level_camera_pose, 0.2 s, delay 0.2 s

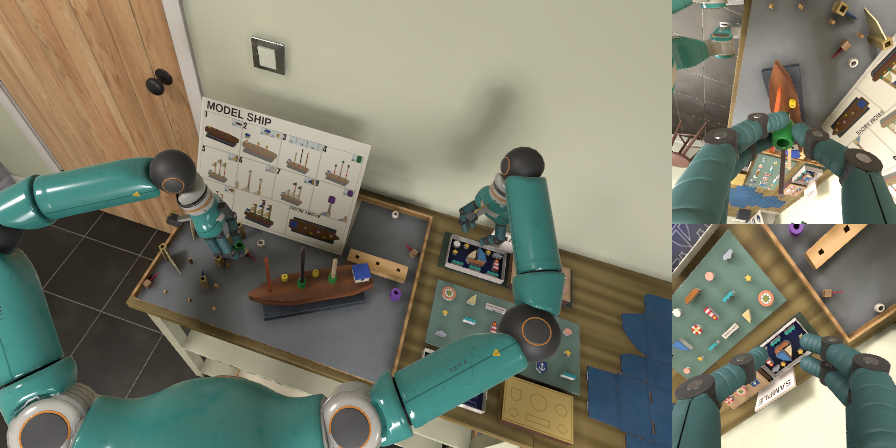R 389 793 519, 0 100 1, -57 -1 82, 29, tips 0 -24 145, 12 23 147, -12 23 147. L -150 768 445, 32 95 -3, 1 3 100, 7, tips 0 15 145, 12 -4 145, -12 -15 147. Base. Camera 1839, 6 83 55, 100 -8 0
R597698380500600501443499582029t500500500i500500500m500500500 L462692361532595497501503600007t500500500i500500500m500500500 B500500500

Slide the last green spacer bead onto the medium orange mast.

Ri500501500 L476684359529596496501504600000t500492497m500512495
